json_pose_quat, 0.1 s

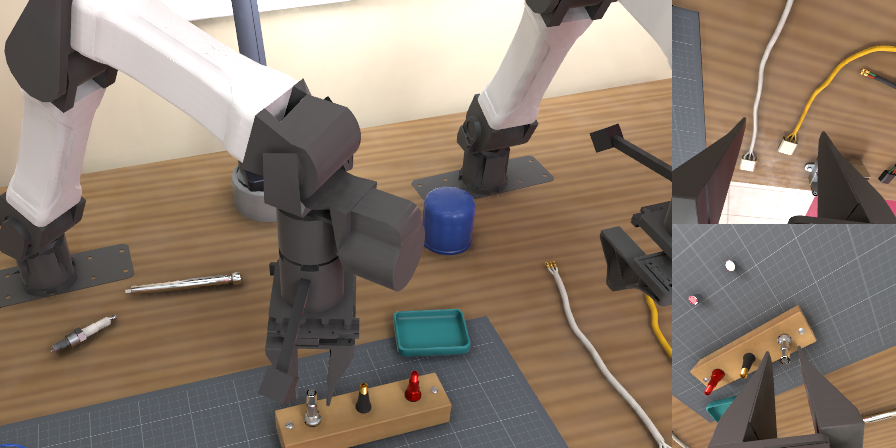R 399 -68 72, 0 -1 -100, -37 -93 1, 28. L 396 295 110, 0 2 -100, 5 100 2, 75. Camera 848 -198 647, -74 26 -62, 33 94 -1
{"right": {"position": [0.399, -0.068, 0.072], "rotation": [0.003, 0.982, -0.187, -0.002], "gripper": 0.028}, "left": {"position": [0.396, 0.295, 0.110], "rotation": [0.001, 0.026, 1.000, 0.009], "gripper": 0.075}}

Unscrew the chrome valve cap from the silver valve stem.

{"right": {"rotation": [0.003, 0.981, -0.196, -0.002]}}
